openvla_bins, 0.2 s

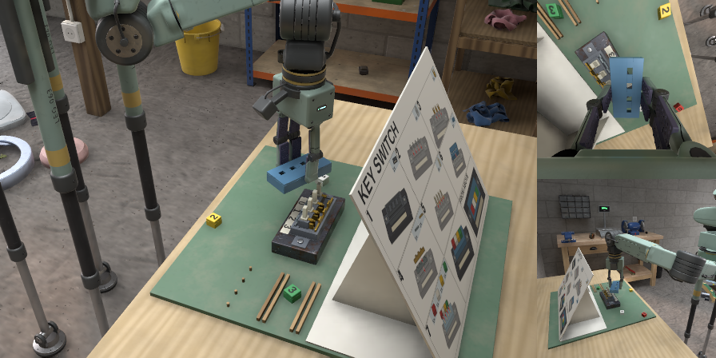R 51 -25 919, 0 81 59, -61 -47 64, 44. Base. Camera 642, -1 -81 -59

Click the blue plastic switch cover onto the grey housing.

139 138 114 127 81 93 65 128 128 128
